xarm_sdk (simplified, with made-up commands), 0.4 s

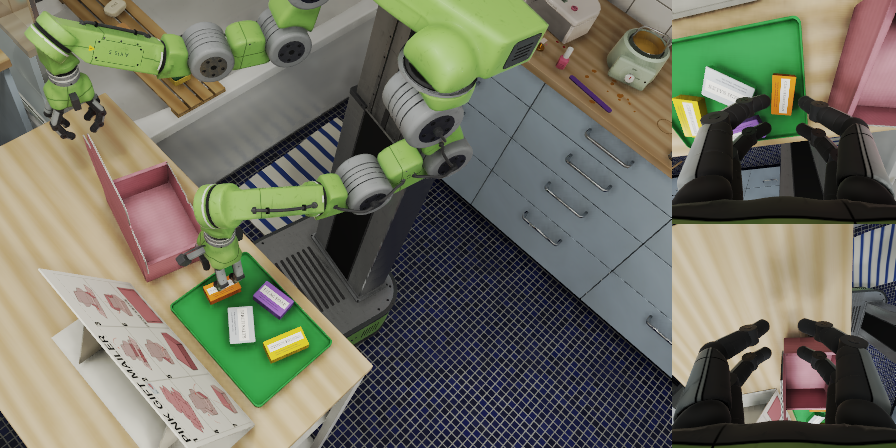R 561 -300 1019, 0 0 -100, -100 4 0, 31, tips 18 -23 146, 18 23 146, -18 24 147, -18 -24 146. L 449 132 947, 0 0 -100, 1 -100 0, 30, tips 18 23 146, 18 -23 147, -18 -23 147, -18 23 146. Base. Camera 735 675 2157, -40 -36 -84, -82 55 15
right.set_servo_cartesian([561.4, -299.7, 1018.6, 179.8, 0.0, -92.5])
right.set_gripper_position(207)
right.move_thumb(18.5, -23.3, 146.4)
right.move_index(18.4, 23.5, 146.4)
right.move_middle(-18.4, 23.6, 146.5)
right.move_ring(-18.4, -23.9, 146.3)
left.set_servo_cartesian([449.1, 131.6, 947.3, 179.9, -0.3, 0.3])
left.set_gripper_position(204)
left.move_thumb(18.1, 23.1, 146.4)
left.move_index(18.4, -23.1, 146.6)
left.move_middle(-18.4, -23.1, 146.5)
left.move_ring(-18.4, 23.4, 146.2)
base.move(0.0, 0.0, 0.0)

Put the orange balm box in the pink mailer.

right.set_servo_cartesian([567.7, -309.2, 1017.9, 179.7, 0.1, -94.7])
right.set_gripper_position(206)
right.move_thumb(18.4, -22.7, 146.5)
right.move_index(18.4, 23.6, 146.4)
right.move_middle(-18.4, 23.1, 146.6)
right.move_ring(-18.4, -23.3, 145.7)
left.set_servo_cartesian([450.4, 131.3, 946.6, 180.0, -0.2, 0.3])
left.move_thumb(18.1, 22.8, 146.7)
left.move_index(18.4, -23.4, 146.7)
left.move_middle(-18.4, -22.8, 146.8)
left.move_ring(-18.4, 23.7, 146.3)
base.move(-14.9, -11.6, 2.1)
